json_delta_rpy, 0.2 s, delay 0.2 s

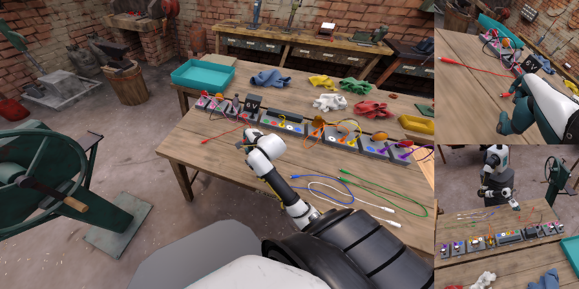R 443 -342 858, 24 2 -97, 92 -33 22, 27, tips 16 17 107, 16 76 108, 7 43 74, -10 40 66, -21 39 60. Base. Camera 98 -35 1391, 57 -27 -77, -39 -92 3

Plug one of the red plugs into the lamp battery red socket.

{"arm": {"position": {"x": 16.4, "y": -13.9, "z": 0.0}, "rotation": {"roll": 7.9, "pitch": 7.3, "yaw": 8.4}}}
